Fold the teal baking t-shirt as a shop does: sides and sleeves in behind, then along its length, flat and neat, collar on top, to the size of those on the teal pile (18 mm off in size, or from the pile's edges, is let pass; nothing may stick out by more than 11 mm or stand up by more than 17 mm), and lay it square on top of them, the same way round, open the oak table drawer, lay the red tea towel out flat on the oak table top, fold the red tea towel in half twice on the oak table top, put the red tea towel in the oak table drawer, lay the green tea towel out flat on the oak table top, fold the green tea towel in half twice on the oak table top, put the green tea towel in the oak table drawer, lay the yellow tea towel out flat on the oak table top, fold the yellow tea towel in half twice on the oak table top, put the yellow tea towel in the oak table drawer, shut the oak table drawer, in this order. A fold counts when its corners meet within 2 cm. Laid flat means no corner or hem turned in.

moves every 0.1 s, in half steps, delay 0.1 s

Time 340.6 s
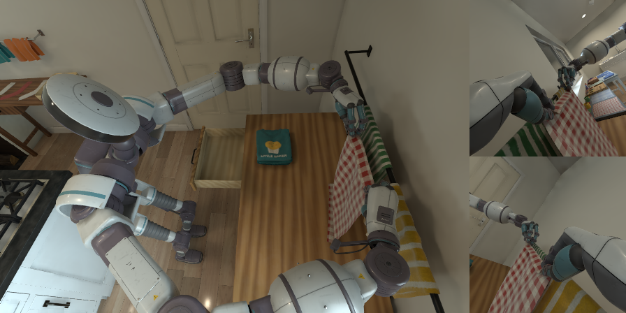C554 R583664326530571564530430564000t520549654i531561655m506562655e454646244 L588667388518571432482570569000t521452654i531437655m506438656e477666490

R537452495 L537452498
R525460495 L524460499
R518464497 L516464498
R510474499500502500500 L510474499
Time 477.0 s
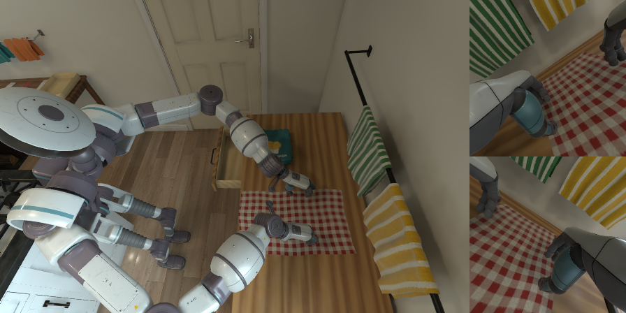C554 R536760321510600499599490488052t521523653i530594655m506596654e427684244 L543761376510599499401510512053t522478653i530405655m506404654e447683469

R419498496500498496500t500498500i500501500m500499500 L411498512500498496500m500501500e468504553
R421500494499496494500t500499500i500499500 L413502513499498494500t499500500i500501500e470504550
R422500495498496492500i500501500m500499500 L416500512499498494500t500498500i500501500
R424502496498498492500i500499500 L416502512500498493500t500494500i500504500m500501500
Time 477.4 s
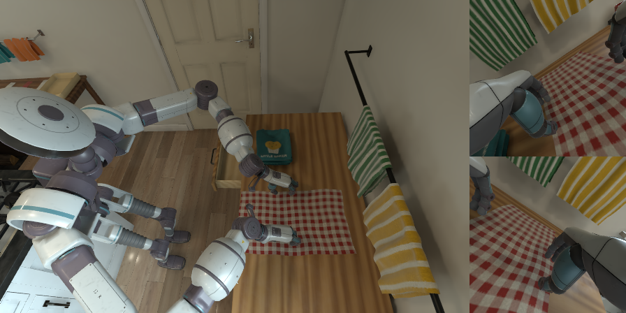C554 R517759319517599499598483491052t521522653i530594655m506595654e415685230 L522761379516599498402516509052t521478653i530406655m506405654e438685484

R421502497498500492500m500499500e459510464 L414502511499498490500t500498500i500502500m500502500e467514540
R415504495499500490500t500501500e457508463 L407506511500500488500t500497500i500503500e465514539
R411504495499500490500t500502500i500499500e453512462 L401506513500500488500t500501500i500501500m500500501e465518539
R407506493499500490500t500501500e452516464 L399510513499500487500t500499500i500502500m500503500e463524536
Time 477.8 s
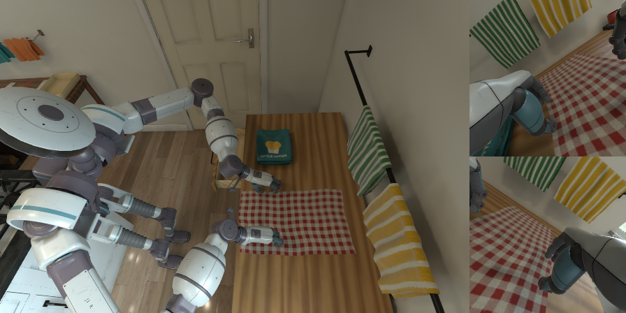C554 R502759319524597498597476491051t521522653i530593655m506594654e408687224 L505760381524597498403524509047t522475653i530409655m506407654e433687491

R409506494499500487500t500502500i500499500e452516467 L400508512500500486500t500498500i500502500m500501500e465524532
R409508494499500487500t500505500i500496500m500498500e454518472 L403510511500500486500t500492499i500506499m500503499e468526524
R415510495498500489500t500501500i500499500e457520475 L411514509500500486500t500499500i500502500m500502500e471528519
R424510496498500489500e463520481 L422514507501500487500t499500500m500501500e474530514
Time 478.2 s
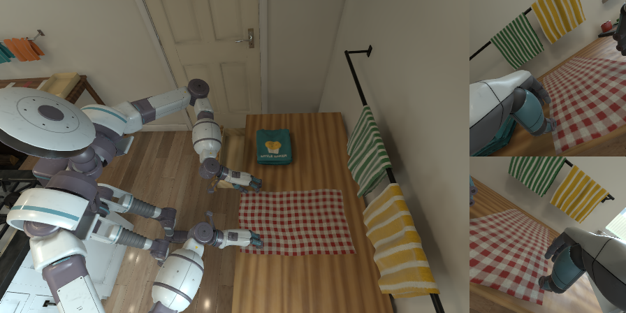C554 R482760317534594498594466491046t521526653i530591655m506593654e397691217 L484761383535594497407535508039t522471653i530413654m506409654e425692498

R438512496498500489500e466520486 L436516507500500488500t500496500i500503500m500502500e479530510
R452512497498500489500t500499500i500501500e473520490 L452518505499500487500t500499500i500501500e482528505
R468518498499500490500t500499500e482522495 L470526502499500483500i500501500m500501500e487534499
R482526498499500487500t500498500i500502500m500501500e487524501 L484534502500500478500t500497500i500502500m500502500e488540492
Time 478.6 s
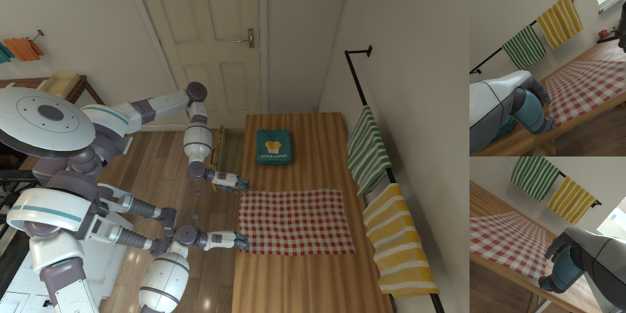C554 R470761317542591497590458492047t521524653i530592655m506592654e390695213 L472764384545589496411545508036t521469653i530415654m506411654e420698501

R493540500499500487500m500502500e493530507 L490546501498500477500t500498500i500501500e488544490
R496552502499500490500e497534512 L493550500498500477500t500499500i500499500e490544486
R497552501500500493500t500499500i500501500e498530511 L497546501499500483500t500503500i500497500
R498540499499500494500 L497534501500500488500
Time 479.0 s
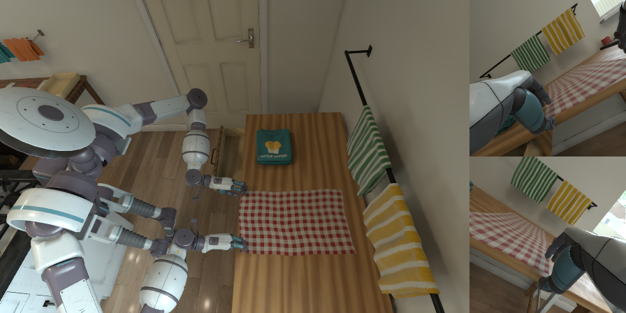C554 R469770317549587496587451492050t521523653i530593655m506594654e388701214 L470772385558581495419559507034t522468653i530415654m506412654e417707499

R500522500 L498516499500500493500
hold
L500502500
hold
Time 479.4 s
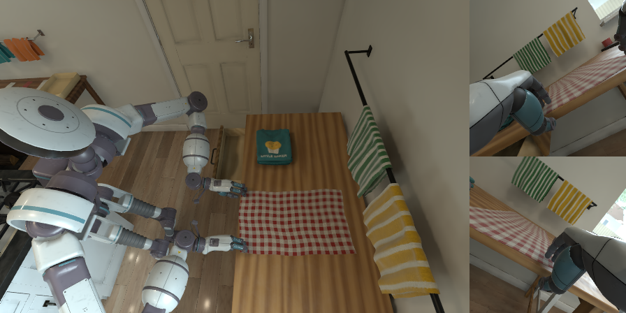C554 R469774317551586496586449492051t521522653i530594655m506594654e388704216 L470775385562578495422562507038t521471653i530413654m506412654e416710498

hold
hold
R501502498501500503500t500501500i500499500 L502502501501500503500
R503506499t501505500i500497500m500499500 L503504499500500504500t500497500i500502500m500501500
R503506499501500506500t500501500i500499500 L503504499500500504500t500499500i500501500
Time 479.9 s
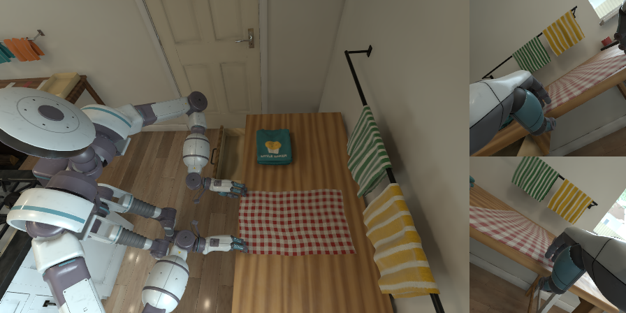C554 R469775317550587496586450492049t521524653i530593655m506594654e388704216 L471776385561579495421561507037t521470653i530413654m506413654e416710498

R503506499501500506500t500502500i500499500 L503506499500500504500t500497500i500504500m500504500
R503504499501500506500t500507499i500495499m500497500 L503504499501500506500t500497500i500502500m500501500
R503504499500500504500t500501500i500498500 L503504499t500500501i500501500
R503506499500500504500t500504500i500497500m500498500 L503502499501500503500t500501500i500501500m499500500
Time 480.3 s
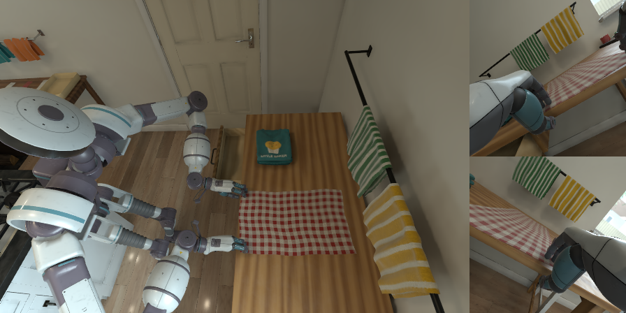C554 R469775317547588496588453492043t521528653i530590654m506593654e388704216 L471777385558581495419558507031t522467653i529416654m506415654e417710498

Rt501509498i500494499m500496499 Lt500494499i500505499m500503500
Rt500498500i500501500m500498500 Lt500499500i500501500m500501500
Rm500497501 L500502500t500498500i500501500
Lt500502500i500498500m500501500
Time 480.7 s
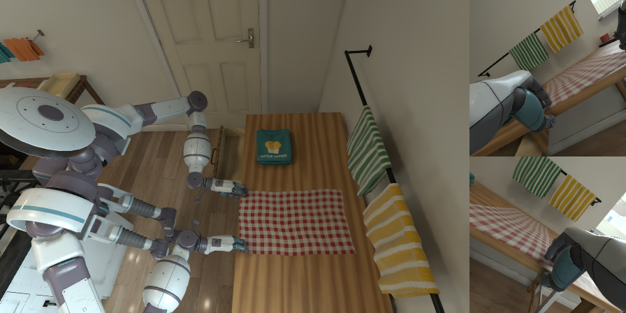C554 R470775317546589496588454492039t522531652i530589654m506592654e388703216 L471777385557582495419558507028t522465653i529418654m506416654e417710498

Li500498500m500501500
Rm500497501
R500506500m500496500 L502504501
R500506500502500501500t500501500m500499500 L500506500
Rt501505500i500497500m500498499 L500508500i500501500
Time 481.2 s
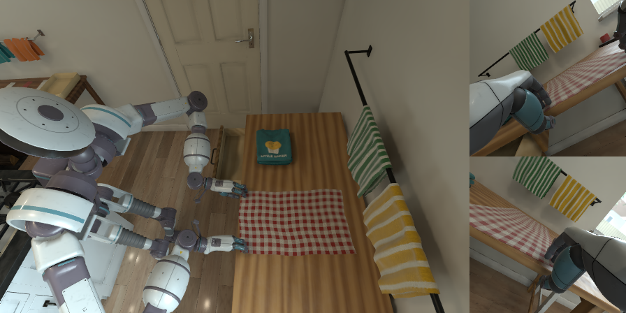C554 R469775317546589496588454492044t521526653i530590654m506592655e388704216 L471777385558582495419558507030t521467653i529416654m506416654e417710498

R498506499501500498500t500502500i500498500m500499499 L500508500499500497500t500499500i500502500m500503500
R497504501499500494500t500501500i500499500m500498500 L500506500499500494500t500497500i500501500m500501500
R494504501498500492500t500505499i500496499m500495499 L497506501500500493500t500500501m500499500
R493504500499500490500t500501500i500498500m500498500 L497506501500500493500t500498500i500503500
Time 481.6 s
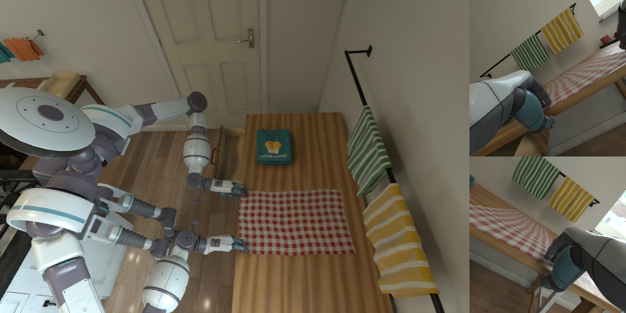C554 R469775317549587496587450492040t522529653i530588654m505591654e387705216 L471778385560580495421561507029t522465653i529417654m506415655e416712498

R491504499500500488500t500502500i500496500m500495500 L497504501498500492500t500497499m500503499
R490502501500500488500t500501501e498508503 L494504501498500492500t500499500i500501500m500501500e500506496
R490502501499500487500i500496500m500493500 L494504501500500493500t500497500i500504500m500504500
R492502502498500484500t500503500i500496500 L496502502501500491500i500501500m500504501
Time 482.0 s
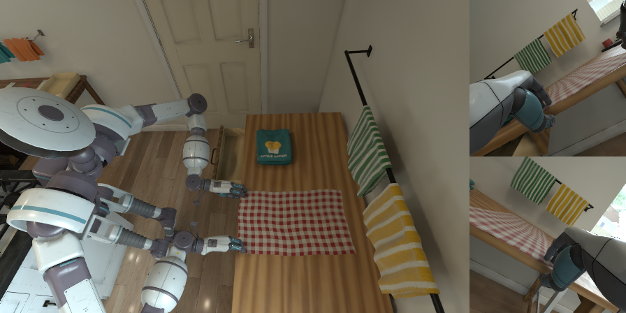C554 R468776317556583496583444492035t522531653i530585654m505588655e386707216 L470778385565576494424565507027t522463653i529417655m506416654e416713497

R492504502499500480500t500504500i500496500m500495500 L496502500499500490500t500497500m500505500
R490504501499500480500t500504500i500496500m500495500 L496502500499500490500t500497501m500505500
R490502501499500480500t500506500i500496500m500495500 L496502500499500490500t500497500m500507499
R490502501497502479500t500504500i500496500m500494500 L494502501499500490500t500497500
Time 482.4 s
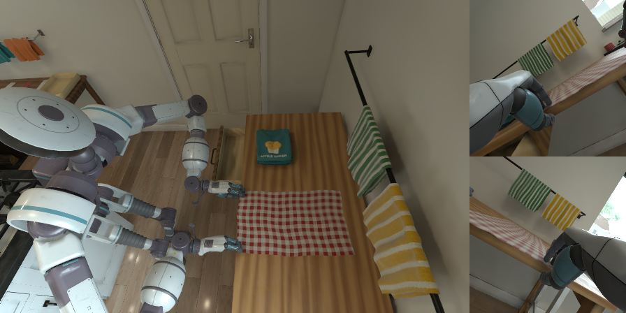C554 R466776317566575495575434493025t522535653i530580654m505582655e385711217 L469778385570571494429570507022t522461653i529418655m506419655e415715497

R493502500499502483500t499504500i500496500m500494500e499516509 L496502500498500492500i500503499m500502499
Rt499504500i500496500 Lt500493498i500507498m500503498
R500502500t500503499i500498500m500498499 L500502500t499499500i500504500m500501499
Rt501500500m500498499 Li500503501
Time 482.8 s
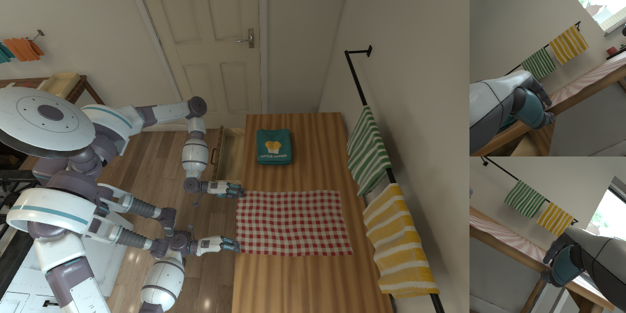C554 R465775317574567494567426493014t521540653i530575654m505575655e384714218 L469778385574567493433574506015t522457653i529421654m506422654e414717496

Rt500501500i500499500 Li500502501m500500501
Rt501507498i500495498m501495498 Lt500501500i500501500m500501500
Rt501514496i500491497m501493498 Lt501492498i500506498m500504499
R500502500498500499500t500496501i500503501m500502500 L502500501501500498500t501493498i500505498m500503499
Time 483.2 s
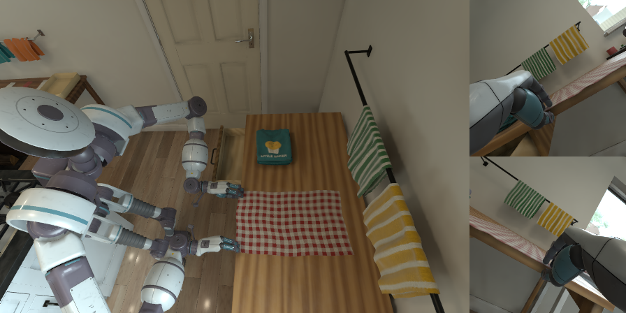C554 R465775317574567494566426493011t522543653i530574654m506575655e384714218 L469778385574567493433574506014t521457653i529423655m506422655e414717496

R500500500499500494500t499491502i500506501 L500500500500500496500t500499499i500503499m500502499
R503500499501500498500t499487502i500508501m500507500 L502500501t499509501i500498500m500498500
R506496499501500510500t499493501i500505500m500504500 L504498500501500503500t499511502i500497501
R510494499501500517500t500497500i500502500m500502500 L507498500501500510500t500509502i500496501m500497501
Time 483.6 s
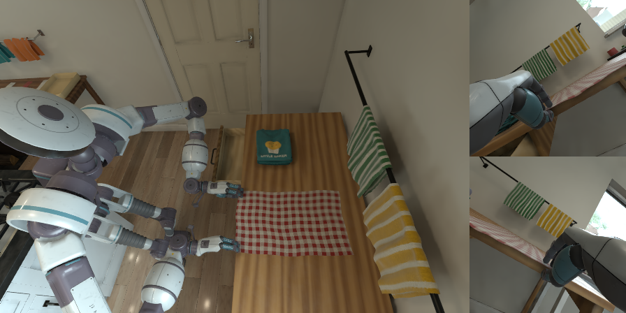C554 R465775317575566494565424493018t521539653i530578655m506578654e384715219 L469777385575566493435575506010t522455652i530425654m506424654e414717496

R512496500503500521500t500497500i500502500m500502500 L507498497501500513500t500505501
R512496500502500523500i500502500m500502500e511472490 L506498499501500513500t500504500i500497500m500497500e511484502
R510498499502498523500t500496500i500504500m500504500e513470491 L506498499501500513500
R508498498501498520500t500498500i500502500 L504500500501500513500t500501500i500499500m500499500
